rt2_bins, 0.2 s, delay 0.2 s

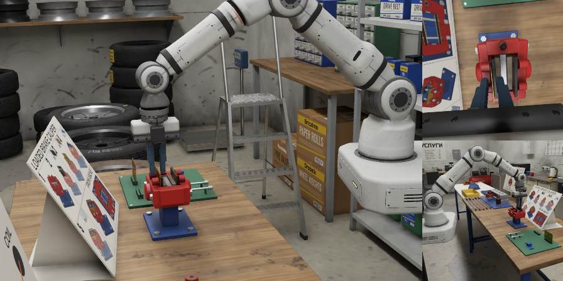R 670 151 149, -1 0 -100, -97 -22 1, 14. Base. Camera 562 1529 589, -2 -96 -26, -100 3 -3

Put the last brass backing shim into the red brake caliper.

0 131 117 142 130 128 128 203 128 128 128
